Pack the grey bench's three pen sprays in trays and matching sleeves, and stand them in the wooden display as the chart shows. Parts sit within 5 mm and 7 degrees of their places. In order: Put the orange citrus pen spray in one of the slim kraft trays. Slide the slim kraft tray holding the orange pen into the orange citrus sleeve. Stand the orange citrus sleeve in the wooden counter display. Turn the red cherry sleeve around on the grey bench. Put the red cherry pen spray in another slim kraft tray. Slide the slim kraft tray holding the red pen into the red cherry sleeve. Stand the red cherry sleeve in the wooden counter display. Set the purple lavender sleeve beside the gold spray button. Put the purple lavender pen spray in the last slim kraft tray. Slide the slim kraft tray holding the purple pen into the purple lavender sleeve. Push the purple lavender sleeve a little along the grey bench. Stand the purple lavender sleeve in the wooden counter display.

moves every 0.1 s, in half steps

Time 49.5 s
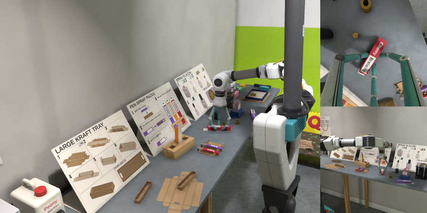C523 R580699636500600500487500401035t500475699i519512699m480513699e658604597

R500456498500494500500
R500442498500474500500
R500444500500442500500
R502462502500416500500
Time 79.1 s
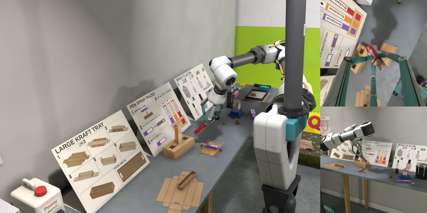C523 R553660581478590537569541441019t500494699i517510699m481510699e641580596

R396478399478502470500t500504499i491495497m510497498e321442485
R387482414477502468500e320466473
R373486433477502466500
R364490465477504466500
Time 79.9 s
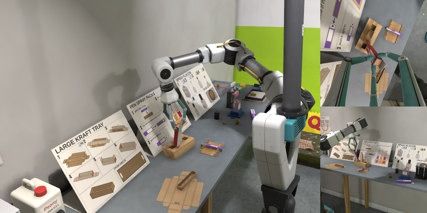C523 R512657563519598510573493433019t500494699i518510700m481511699e582576584

hold
hold
R500496500502500500500
R500496498
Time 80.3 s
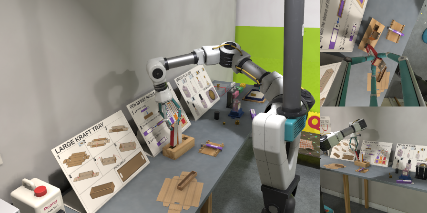C523 R509657564521597508573490432019t500494699i518510700m481511699e579578583

hold
hold
hold
R494504503500502500500
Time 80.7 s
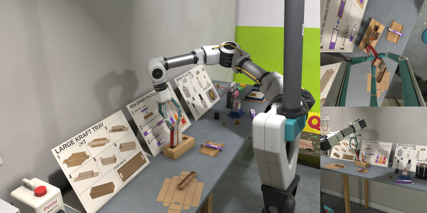C523 R509657564521597509573490432019t500494699i518510700m481511699e579577583

R485510511500504498500
R485514511
R489514507
R496512500
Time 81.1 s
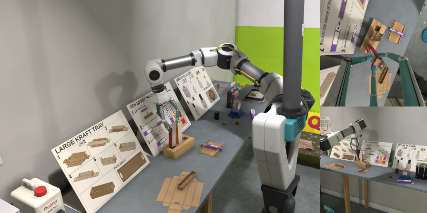C523 R507660566523597508572489431019t500494699i518510700m481511699e577579582

R500508496500500500500
R501506490
R501504484
R501506490498500500500t500503499i489497497m510496497
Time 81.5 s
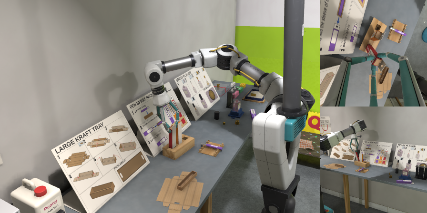C523 R507661565523597508572489431019t500494699i518510699m481511699e576580582

R500510500492500499500
R498514522482500498500
R497518538472500498500
R498524546466500497500
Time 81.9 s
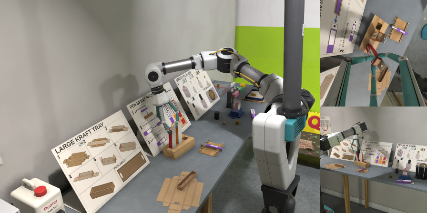C523 R506664569524597496571480433019t500494699i517510700m481510699e577584584

R498530546466500499500
R499532538472500500500
R498530526480500498500i490497497m510498497
R499520514488500499500
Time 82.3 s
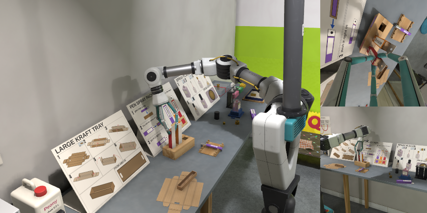C523 R506670575525595480571468437019t500494699i517510700m481511699e578593587

hold
hold
R500496496502500500500
Rm511497497
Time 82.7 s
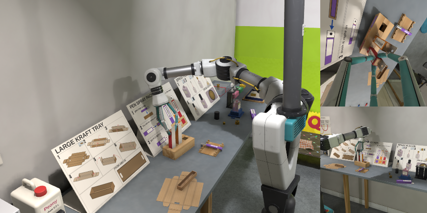C523 R506670575525595479571467438019t500494699i517510700m481511699e577595587

Rt500502500i493497498m508498498
R500498498t500501499i497499499m503499499
Rt500499500i500501500m499500500
R498498498t500499500i501501500m499501500
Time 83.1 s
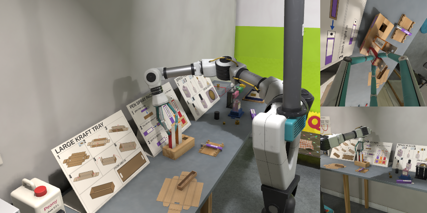C523 R506670575525595479571468438021t500493699i519511700m480511699e577595587

R498498498t500498500i501501500m498501500
Rt500497500i502501500m498502500
R498498498t500492500i505503500m495503500
Rt500482501i509505500m491505500
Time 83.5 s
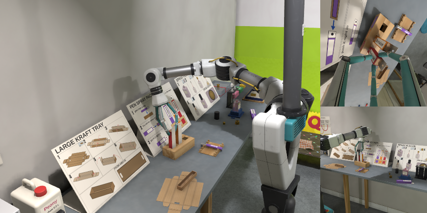C523 R505670575525595479571468438031t500487699i522513700m476514700e577595587

R498498498t500478501i512507500m487507500
Rt500483500m491505500
R500496500i504502500m496502500
Ri499500500m501500500
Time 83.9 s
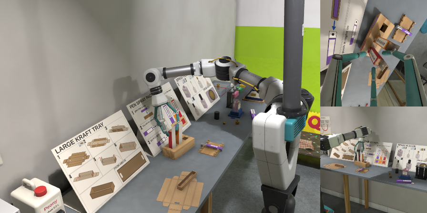C523 R505670575525595479571468438060t500467699i532519700m466519699e576595587

Ri497498500m503499500
Rm504498500
R500494496m504498500
R498474498
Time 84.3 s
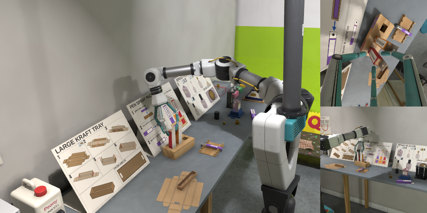C523 R505670576525595479571468438055t500467699i529517700m470518700e576595587

R500448500
R507416507500498502500e506462497
R525402514500496502500e522452502
R566424522500494504500
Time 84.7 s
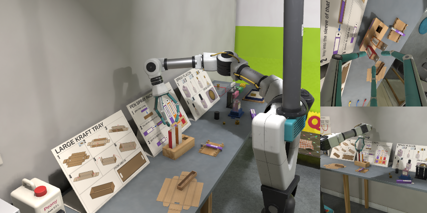C523 R507656578524595480572468439054t500467699i529517700m471517700e578589587

R610456525501490506500
R640484530501488506500
R648492534501488506500
R641502544501488506500
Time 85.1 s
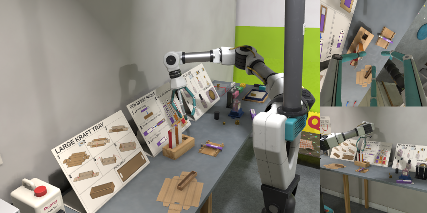C523 R527653583522596482577472443054t500467699i529517700m471517700e601585596

R634512557501486506500e640510528
R625524571501486506500
R618532582501488506500
R613536588501488506500
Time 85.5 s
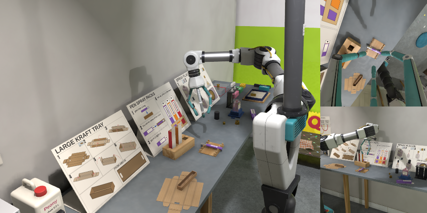C523 R552658598518597485583477450054t500467699i529517700m471517700e626588600

R611538590503488506500
R611538590503486506500
R611536590503486506500
R611536590503488506500e594530484
